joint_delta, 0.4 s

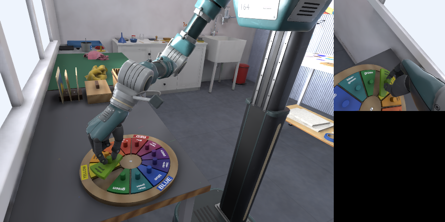R joints 24 16 -48 93 10 -65 31, 523 34 72, 0 0 -100, 94 34 0, 3, tips 15 35 124, 16 59 126, 6 45 63, -10 43 56, -22 42 51. Torso joints 843. Base. Camera 573 451 425, -40 -79 -46, -90 42 6

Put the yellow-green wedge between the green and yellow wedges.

R491488493463484540500497t501507498i502493497m500500500r500500500l500500500 B500500500
